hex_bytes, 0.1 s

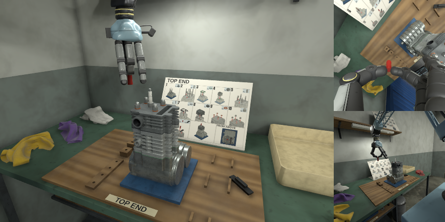R -135 107 680, 1 100 1, 30 1 -95, 7, tips 0 -17 158, 30 96 176, 0 13 160, -30 102 174. Base. Camera 442, 0 35 94, 100 1 0

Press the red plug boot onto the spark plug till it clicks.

83995B7AE800800800FFF800800800800800800800800800800800800800800800
